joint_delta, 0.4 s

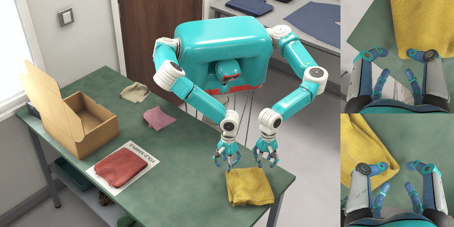R joints 105 32 -113 86 -74 55 69, 509 -107 67, 10 -2 -99, -99 4 -10, 50, tips 0 -32 123, 31 0 123, 0 32 123, -32 0 123. L joints 84 25 -78 73 -99 79 12, 532 49 67, 11 -2 -99, 59 -81 8, 50, tips 0 31 123, 32 0 123, 0 -31 123, -32 0 123. Torso joints 418. Base. Camera 1539 -500 1257, -75 12 -64, 18 98 -3

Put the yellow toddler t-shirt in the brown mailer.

R494501497506484490343501t500500500i500500500m500500500r500500500 L494500497499496495503501t500500500i500500500m500500500r500500500 B500500500
